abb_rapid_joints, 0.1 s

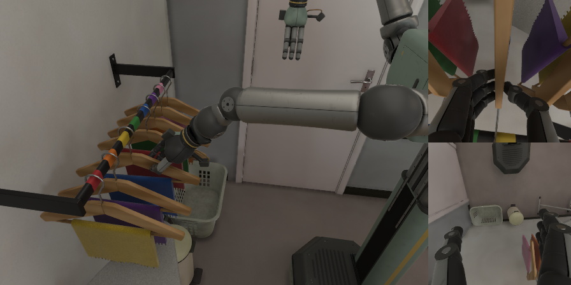R joints 157 27 -133 104 -74 53 62, 475 -204 1391, 0 0 -100, 0 100 0, 126, tips 0 -75 145, 23 74 147, 0 74 147, -23 74 147. L joints 109 35 -124 66 -36 0 37, 847 320 1212, 70 -5 -71, 2 100 -5, 6, tips 0 13 144, 23 -11 146, 0 -10 146, -23 -10 147. Torso joints 893. Base. Camera 591 865 1729, 13 -79 -60, -99 -16 0
T_ROB_R: MoveAbsJ [156.6,27.4,-132.8,104.2,-74.4,53.0,61.6], vmax, fine, tool0;
T_ROB_R: g_MoveTo 126.1;
T_ROB_R: Set_thumb [0.0,-75.3,145.1];
T_ROB_R: Set_index [23.0,73.7,146.7];
T_ROB_R: Set_middle [0.0,73.6,146.7];
T_ROB_R: Set_ring [-23.0,73.6,146.7];
T_ROB_L: MoveAbsJ [108.9,35.2,-123.8,65.6,-35.9,0.5,37.1], vmax, fine, tool0;
T_ROB_L: g_MoveTo 5.9;
T_ROB_L: Set_thumb [0.0,13.2,144.3];
T_ROB_L: Set_index [23.0,-10.6,146.3];
T_ROB_L: Set_middle [0.0,-10.5,146.2];
T_ROB_L: Set_ring [-23.0,-10.2,146.9];
Set_torso [892.7];
Set_base [0.0,0.0,0.0];

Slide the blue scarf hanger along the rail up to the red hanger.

T_ROB_L: MoveAbsJ [108.5,33.2,-122.5,66.6,-37.2,-1.7,39.0], vmax, fine, tool0;
T_ROB_L: g_MoveTo 0.0;
T_ROB_L: Set_thumb [0.0,-11.8,130.3];
T_ROB_L: Set_index [23.0,2.8,140.1];
T_ROB_L: Set_middle [0.0,3.5,140.2];
T_ROB_L: Set_ring [-23.0,4.4,140.4];
Set_base [0.2,-0.1,0.0];
